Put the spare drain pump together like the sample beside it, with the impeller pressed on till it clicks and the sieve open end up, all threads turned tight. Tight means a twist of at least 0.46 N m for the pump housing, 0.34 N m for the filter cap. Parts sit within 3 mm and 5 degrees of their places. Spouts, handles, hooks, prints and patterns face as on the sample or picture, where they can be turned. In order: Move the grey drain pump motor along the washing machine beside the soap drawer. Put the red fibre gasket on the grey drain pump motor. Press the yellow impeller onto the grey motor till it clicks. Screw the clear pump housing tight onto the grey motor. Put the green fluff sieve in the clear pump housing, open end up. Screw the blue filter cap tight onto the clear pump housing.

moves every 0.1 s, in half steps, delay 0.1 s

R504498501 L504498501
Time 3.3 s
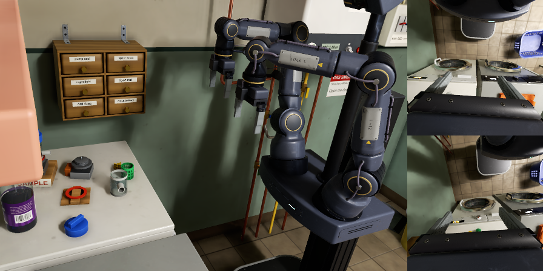C526 R524611566500600500541500409110e593558603 L544613501500600500541500409110e618556476

B503499500
B512496501
R500500498 L500500498 B524491502
B536487503
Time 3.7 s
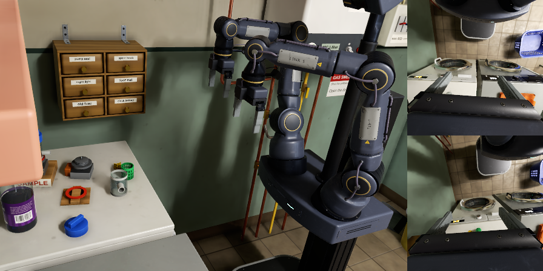C526 R522611566500600500541500409110e591558603 L542613501500600500541500409110e616556476

B546483503
B555480504
B560478505
B561478505
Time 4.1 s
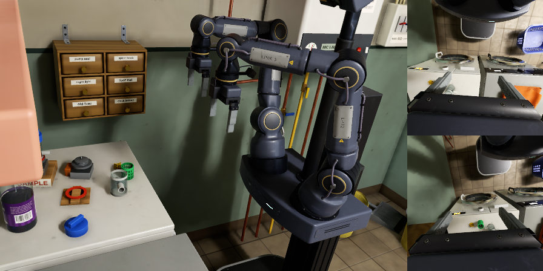C526 R499611563500600500542500409110e571558601 L520613498500600500542500409110e597556474

B561478505
B560479504
B556480504
B548483504
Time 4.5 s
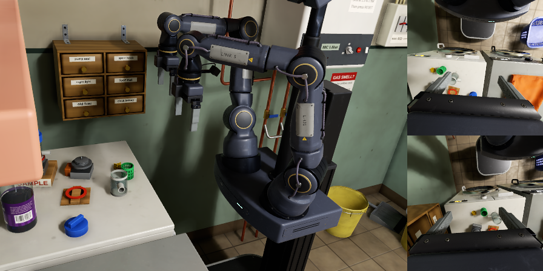C526 R472612559500600500543500410110e543558598 L493613494500600500543500410110e571556472

B538486503
B527490502
B515494501
hold
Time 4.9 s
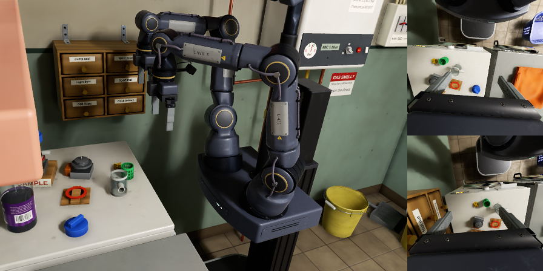C526 R456612557500600500544500410110e525558596 L478613492500600500544500410110e555556470

hold
hold
hold
hold
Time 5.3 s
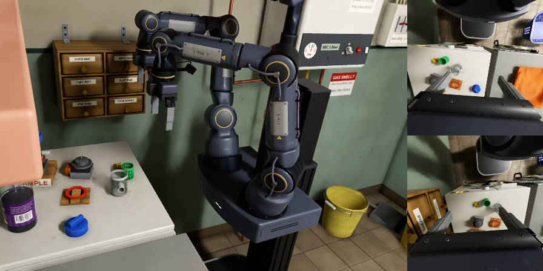C526 R457611557500600500544500410110e524558596 L478613492500600500544500410110e553556470

hold
hold
hold
R495506495500500500484 L511500496
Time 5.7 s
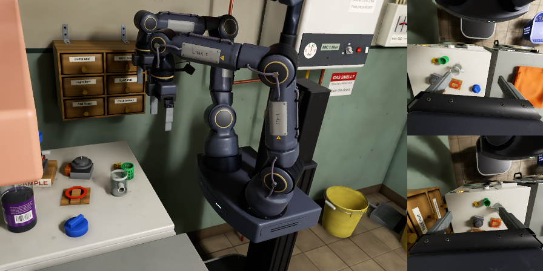C526 R456611557500600500544500410110e523558596 L478613492500600500544500410110e553556470

R485518492 L523500493
R470534483 L542498488
R457550477 L561498485
R442564469500502502500 L578498479
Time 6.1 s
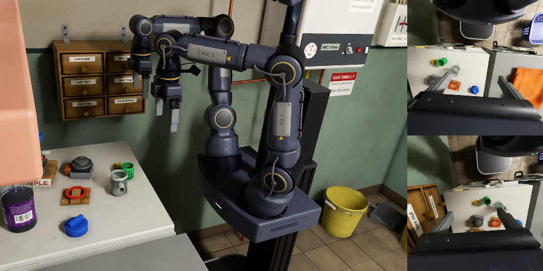C526 R451617554501600500544500410096e519558595 L484613490500600500544500410110e557556468

R434570466 L584498476
R433572464 L580498478
R431574463500502500500 L570498480
R429576463 L553500486
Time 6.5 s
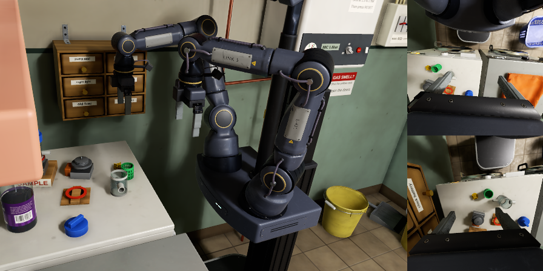C526 R438632547500600500543500410094e504561591 L500613486500600500544500410110e572555460

R428578465 L534500491
R430574465 L517498496
R428576465500502502500
R431574463
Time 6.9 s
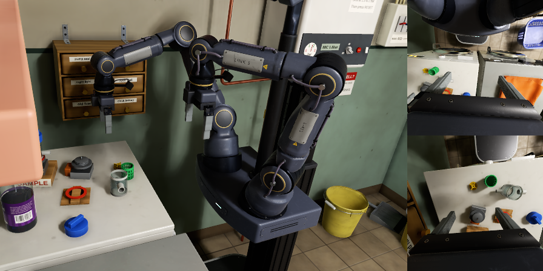C526 R422648540501600500542500409094e485567585 L505613484500600500544500410110e578557456

R432574466
R438568467
R446558472
R462538482 L504500501
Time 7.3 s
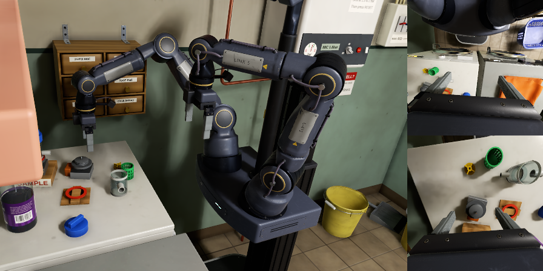C526 R409663532501600500541500409094e470578577 L505613484500600500544500410110e578557456

R477524489500502502500
R491510495
R498502498
hold
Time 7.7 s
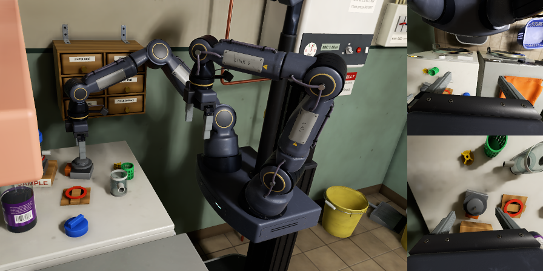C526 R404668530500600500541500409094e464583573 L505613484500600500544500410110e579557456

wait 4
R504496499 L504498501
hold
hold
R502498500
hold
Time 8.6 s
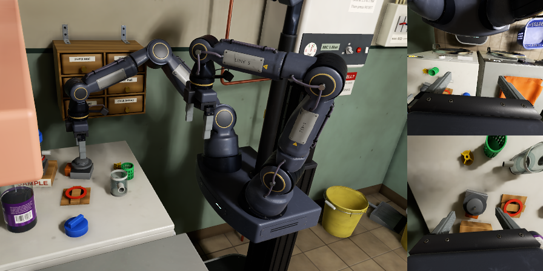C526 R404667530500600500541500409094e465583573 L506613485500600500544500410110e579557456

hold
R502502500
R502508500
R502518502
R502526502
R502532502
